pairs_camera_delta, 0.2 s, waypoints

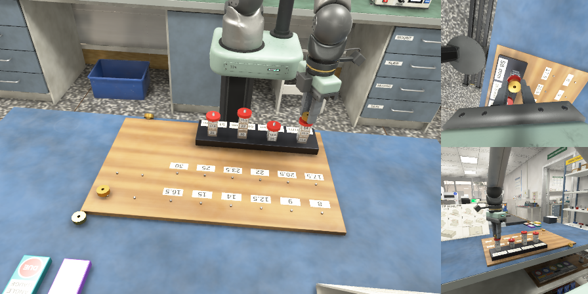R 217 -80 817, -4 76 65, 31 63 -71, 25. Base. Camera 579, 5 -76 -65

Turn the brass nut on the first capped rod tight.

position x=-1 y=+1 z=-1 rotation rx=-1.0 ry=+20.2 rz=+17.9 grip=-25
